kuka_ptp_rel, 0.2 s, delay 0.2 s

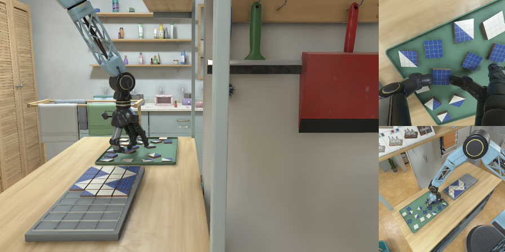R joints -27 56 8 95 -11 29 -31, 655 389 36, 1 3 -100, 31 95 4, 32, tips 0 -29 158, 30 111 168, 0 26 160, -30 110 168. Torso joints 664. Camera 1041 -839 364, -10 98 -18, 99 10 0

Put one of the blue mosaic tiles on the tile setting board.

PTP_REL {A1 1.92, A2 -2.60, A3 -1.11, A4 4.13, A5 1.22, A6 -2.46, A7 1.96}
GRIP(16.7)
SET_index({index_x 0.0, index_y 0.5, index_z -1.4})
